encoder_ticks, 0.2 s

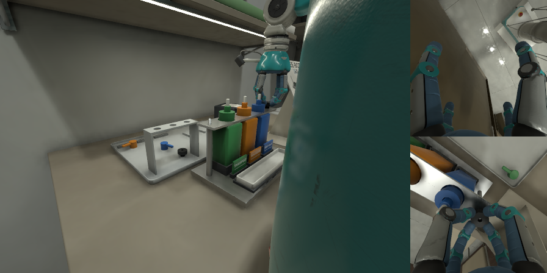R joints 62 135 -82 120 -68 68 -68, 212 -581 150, 1 1 -100, -44 -90 -1, 21, tips 0 -16 122, 18 0 123, 0 18 122, -16 0 123. L joints 84 96 -58 114 -66 103 -48, 359 397 278, 0 0 -100, 0 -100 0, 126, tips 0 73 123, 73 0 123, 0 -73 123, -73 0 123. Torso joints 478. Base. Head -60 20. Camera 123 -80 221, 47 -81 -35, -86 -51 0
2754,3584,1116,3417,1273,2817,1275,21,0,-16,122,18,0,123,0,18,122,-16,0,123,3007,3136,1388,3343,1293,3219,1498,126,0,73,123,73,0,123,0,-73,123,-73,0,123,478,0,0,2048,1371,2281

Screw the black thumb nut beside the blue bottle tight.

2739,3584,1125,3416,1279,2811,1591,5,0,-2,114,-4,0,110,1,-3,111,4,0,111,3005,3137,1387,3345,1292,3216,1498,126,0,73,123,73,0,123,0,-73,123,-73,0,123,479,0,0,2048,1371,2281
